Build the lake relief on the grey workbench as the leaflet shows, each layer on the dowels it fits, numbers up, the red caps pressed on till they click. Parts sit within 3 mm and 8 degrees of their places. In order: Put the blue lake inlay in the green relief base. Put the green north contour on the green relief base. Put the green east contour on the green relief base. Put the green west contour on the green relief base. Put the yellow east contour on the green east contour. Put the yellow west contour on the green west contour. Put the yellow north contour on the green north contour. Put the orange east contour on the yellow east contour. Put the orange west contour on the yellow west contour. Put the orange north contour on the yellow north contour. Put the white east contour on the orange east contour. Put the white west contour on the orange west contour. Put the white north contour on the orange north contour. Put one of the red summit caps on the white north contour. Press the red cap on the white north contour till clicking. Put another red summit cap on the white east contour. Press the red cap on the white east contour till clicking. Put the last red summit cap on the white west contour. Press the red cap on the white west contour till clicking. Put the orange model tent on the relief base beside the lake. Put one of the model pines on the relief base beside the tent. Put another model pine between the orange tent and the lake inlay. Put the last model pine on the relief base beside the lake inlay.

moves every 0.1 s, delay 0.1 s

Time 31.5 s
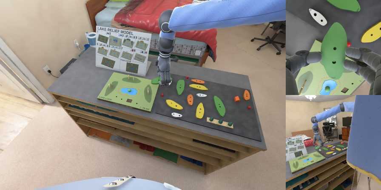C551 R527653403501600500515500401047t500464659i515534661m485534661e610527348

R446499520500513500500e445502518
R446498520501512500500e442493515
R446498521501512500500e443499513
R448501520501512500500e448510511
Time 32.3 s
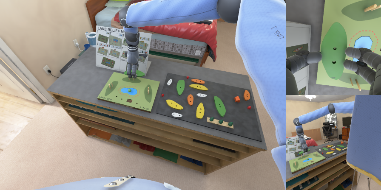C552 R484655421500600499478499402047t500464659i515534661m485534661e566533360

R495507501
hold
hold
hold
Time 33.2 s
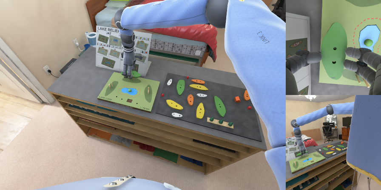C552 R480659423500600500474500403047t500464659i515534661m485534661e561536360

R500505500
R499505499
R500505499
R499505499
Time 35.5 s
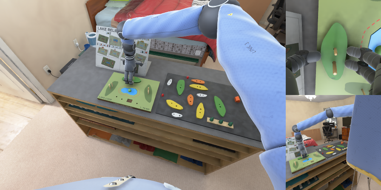C552 R481673423500600498476498403053t500462663i515538666m485537663e559546361

R500494499
R501484498500499500500t500500499
R510474495500494500500t500500501i500499500m500502503
R525468489500488500500t500499502i500500499m500502502
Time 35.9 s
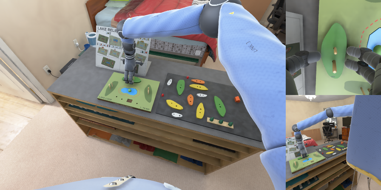C552 R481671423500600498476498403053t500462662i515538666m485537663e560544361

R539471483500484500500e541470494
R547480480500482500500e546474492
R551489479500481500500m500499500e548479490
R552495479499481500500
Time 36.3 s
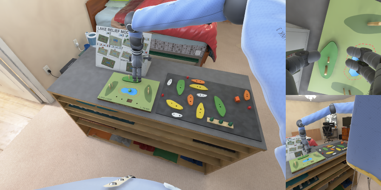C551 R495659417501600500497500400055t500461664i515538666m485539665e576532359

R552497479499482500500
R551499478499482500500
R551498478499482500500
R551499478500481500500e542487482
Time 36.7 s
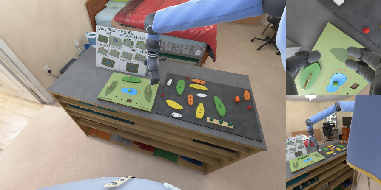C552 R514658409500600500521500402054t500461664i515538665m485538665e597525352

R551499478500481499500
R551498478500482499500
R551499478499482500500
R552499479499482500500
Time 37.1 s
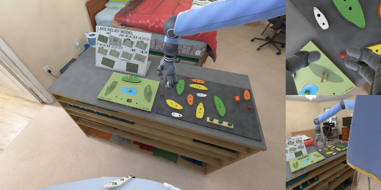C551 R536658400501600500547500412054t500461664i515538665m485538665e615519344

R551499479499482500500e538490475
R551499479500482500500e536490474
R550498478500482500500e543500470
R551499478500482499500e547512468
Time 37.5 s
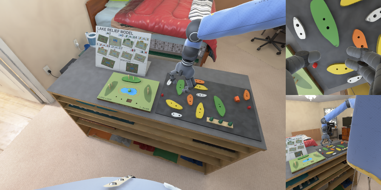C551 R561658390500600500572500430054t500461664i515538665m485538665e632514332

R552499479500482499500e544512467
R551499479499482500500e545517464
R551499479500482500500e542514462
R551500478500481500500e541517460
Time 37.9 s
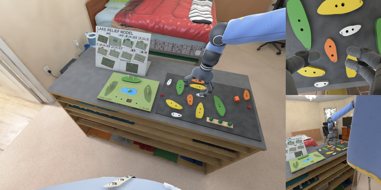C551 R580658382500600501586500449054t500461664i515538665m485538665e652519317

R550499478500481499500e539519459
R551502478500482499500e534513459
R549507479500482500500e528510462
R545512481500483500500e527522464
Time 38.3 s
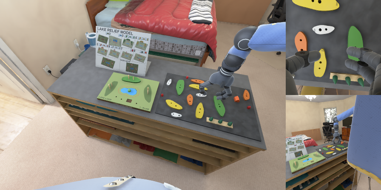C551 R604659372500600501597500478054t500461664i515538665m485538665e668524299

R534516486500486499500e520525475
R518517492500492499500
R505512498500496499500
hold
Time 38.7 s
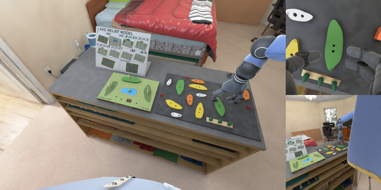C551 R619666366499600501600501497054t500461664i515538665m485538665e676532289

hold
hold
hold
R499505498t500502497
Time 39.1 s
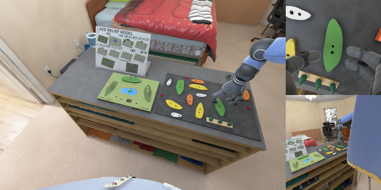C551 R619668366500600500600500499054t500461664i515538665m485538665e677532289

R498511498t500504499i500497499m500497499
R498516499499501500500t500501499i500498496m500498496
R498517499t500501501i500498500m500498500e500518504
R498513499t500505498i500496499m500496499e503521499
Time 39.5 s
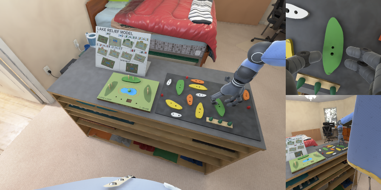C551 R619672366500600500600500498050t500464662i515536664m485536664e676535290

R499509498t500500499i500500499m500500499e505518495
R499503499501500500500t500502500i500497498m500497498
Rt500502500i500497498m500497498
Rt500500501i500499499m500499499
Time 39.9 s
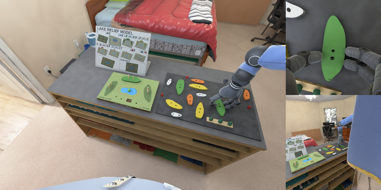C551 R619676366500600500600500498046t500465661i515534662m485534662e677540290

Rt500500499i500500498m500499498
Ri500500498
Rt500501498
Rt500503497i500497499m500498499
hold
Rt500504498i500496499m500496499
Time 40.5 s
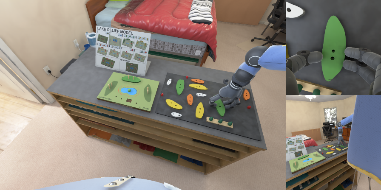C551 R619676366500600500600500498044t500466660i515532660m485532660e677540290

hold
Rm500497500
Ri500496499
Rt500505499m500496500
R499498499
R498492499t500506498i500495498
R498484499500502500500t500507497i500494498m500495499
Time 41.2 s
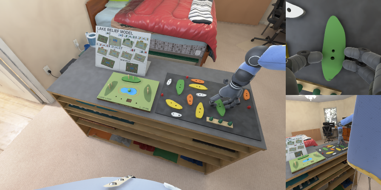C551 R619676366500600500600500498043t500466660i515531660m485531661e677540290

R496476500500509500500
R494473500500515500500
R490474501500519500500
R486475502500520500500
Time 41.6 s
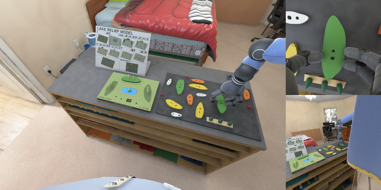C551 R618666366500600500599500483043t500466659i515531660m485531661e678537288

R482478503499520500500
R478481504499519500500e492494513
R476485505499519500500e491494515
R474487505500519500500e490495515
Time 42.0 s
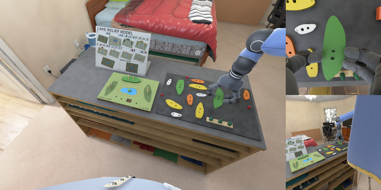C551 R610658368500600500589500455043t500466659i515531660m485531661e676535291

R474490505500519500500
R473491505500519500500
R473493505500520500500
R472496505500519500500e485493520
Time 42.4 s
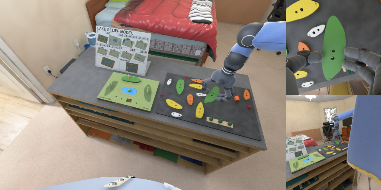C551 R599654370500600500573500431043t500466659i515531660m485531661e671532298

R472497505500519500500e483487521
R471497505500519500500e485491519
R472498505500519500500e486500518
R473499505500519501500t500506498i500493497e486505517
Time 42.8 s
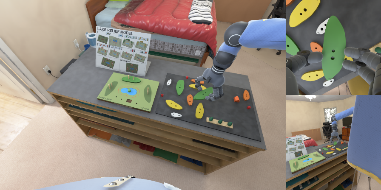C551 R588654373500600500550500414043t500466659i515531660m485531661e665529307

R473498505500520501500
R472498505500520500500
R472498505500519500500
R471499505500519500500e482502519
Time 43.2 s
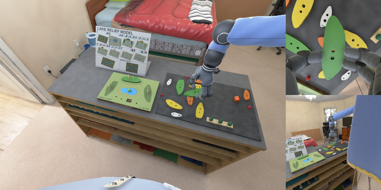C551 R577654376500600500523500403043t500466660i515531660m485531661e658530314

R472499506500519500500e479491519
R472498506500519500500e479488518
R472498505500519500500e481497517
R472498505500520500500e483504516
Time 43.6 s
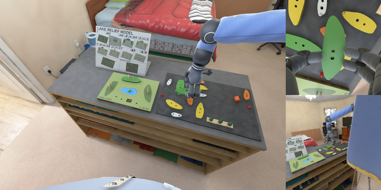C551 R566654378500600500495500400043t500466660i515531660m485531661e650527323

R473499505500520500500e483507516
R472499505500519501500e483507515
R472498505500519500500
R472498505500519500500
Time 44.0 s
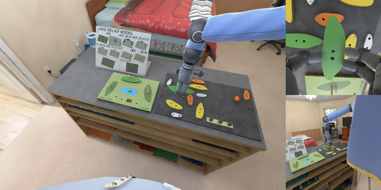C551 R554654381500600500466500406043t500466660i515531660m485531661e642529330

R472498505501519500500e477494515
R472499505500519500500e475489515
R472498505500520500500e478496514
R472499505500520500500e479506514
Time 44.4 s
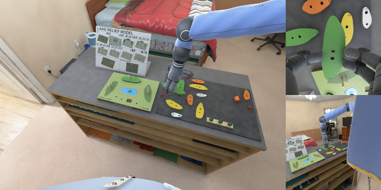C551 R543654384500600500441500419043t500466660i515531660m485531661e632526336

R473499505500519500500
R472499505500519500500
R472499505501519500500
R472499505501519500500e476498512
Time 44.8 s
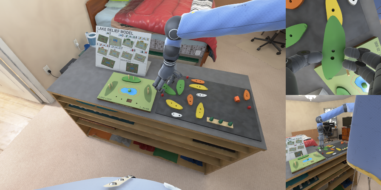C551 R532654386500600500420500440043t500466660i515531660m485531661e623529342

R472499505500519500500e472489512
R472499506500520500500e475495511
R472501505500520500500e478506511
R473502505500519501500e480511510
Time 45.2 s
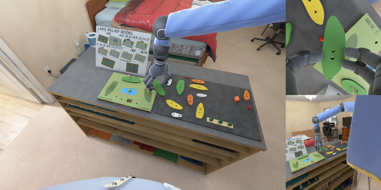C551 R522654389500600500408500462043t500466660i515531660m485531661e612527347

R474503506500519501500
R474506504500518500500
R480508503501514500500
R487510502501509500500
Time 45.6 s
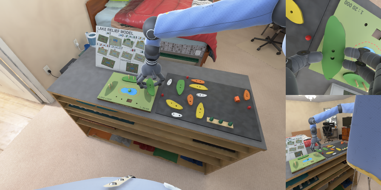C551 R510657391500600500400500491043t500466660i515531660m485531661e603531352

R495507500501505500500
hold
hold
hold
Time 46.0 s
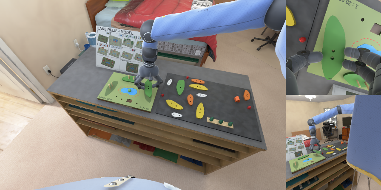C551 R508659392500600501400500498043t500466660i515531660m485531661e601534353

R499501500502500500500
R499503501504501500500
R500504500
R500504499
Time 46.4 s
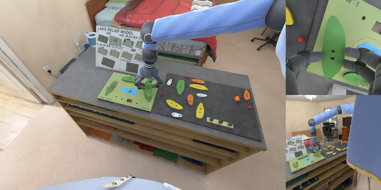C551 R508660392500600504400500499043t500466660i515531660m485531661e602535353

R499505499
R499505499
R499506499
R499506499
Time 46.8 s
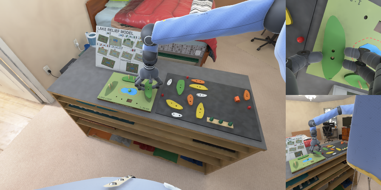C551 R509663392500600504400500499043t500466660i515531660m485531661e602536353

R499508499
R499511499
R499514499
R499514500e496510502
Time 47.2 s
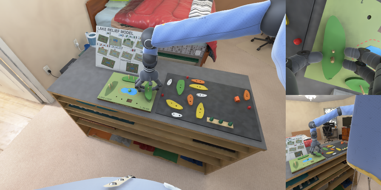C551 R509668392500600504400500499043t500466660i515531660m485531661e601539353

R499511499e498507501
R499507499
R499503499
hold
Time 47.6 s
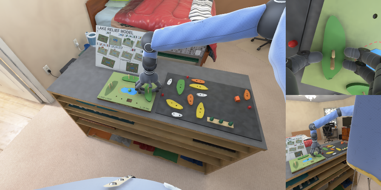C551 R509672392500600504400500499043t500466660i515531660m485531661e601542354

hold
hold
Rt500505499i500495498m500497500
R499499499t500502500i500498500m500499500
Rt500499501i500501500m500501500
Rt500498503i500502500m500502500
Rt500497504i500503500m500503500
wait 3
R499497499t500499501
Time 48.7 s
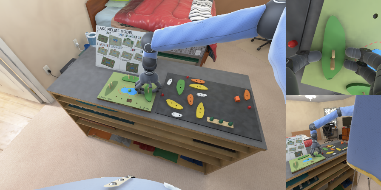C551 R509672392500600504400500499048t500463664i515534660m485534661e601542354

R499490499
R501481500t500500499i500502503m500503502
R511472503500502500500t500501497
R523468506499504500500t500501497m500502501
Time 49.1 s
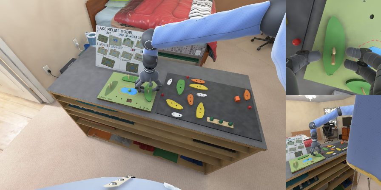C552 R509668392500600504400500499050t500462665i515534661m485535662e601540353

R536474510499506500500t500500498e527484488
R544485511499507500500e531489486
R549492514499507500500
R549496514499507500500
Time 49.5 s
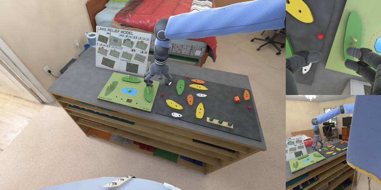C551 R526659397500600503400499508051t500463662i515536663m485536663e613533348

R549498513499507499500
R548499513499507499500e526501486
R548501513499507500500e524500486
R548504513499507500500
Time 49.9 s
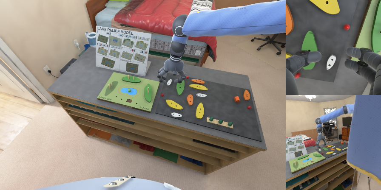C551 R547658402500600502402500518051t500463661i515536663m485536663e625533341

R545510511499507500500
R538515510499507499500
R522517506500504499500
R508513503501502499500
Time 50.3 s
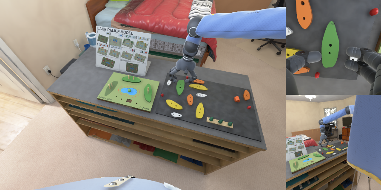C551 R564664407500600499404500528051t500463661i515536663m485536663e634536336

R501507500
R499501499500500500500
R499499498500500500500
hold
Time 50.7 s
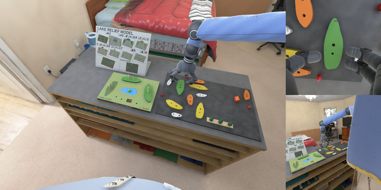C551 R566667407500600500404500528051t500463661i515536663m485536663e635539336

R499500499
R498505500
R498511500
R499516499
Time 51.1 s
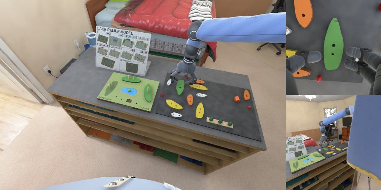C551 R566669408500600500404500529051t500463661i515536663m485536663e635539336

R499518499e497511503
R499515499
R499509499
R499503499
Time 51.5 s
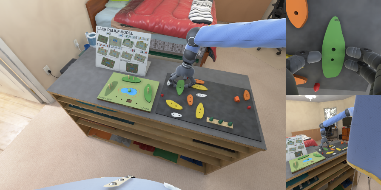C551 R566676407500600500404500528051t500463661i515536663m485536663e634543337

hold
hold
Rt500505497i500495497m500495497
hold
Rm500495498
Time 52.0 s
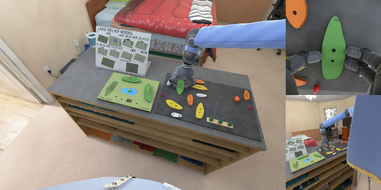C551 R566676407500600500404500529049t500464661i515535662m485535662e634544337

Rt500497501i500502500m500495500
Rt500498502i500499500m500499500
Rt500501500i500497499m500498499
hold
Rt500503498i500497499m500498499
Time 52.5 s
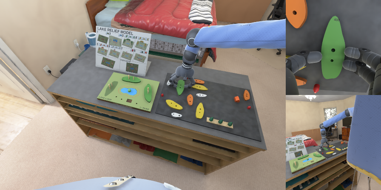C551 R566676407500600500404500529044t500465659i515531660m485531660e634544337

Ri500497499m500497499
Rt500503498i500496499
hold
Rt500504498m500496499
Ri500495499
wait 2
R499492499
R498483499
R492468499
R483459498500501499500e494479502
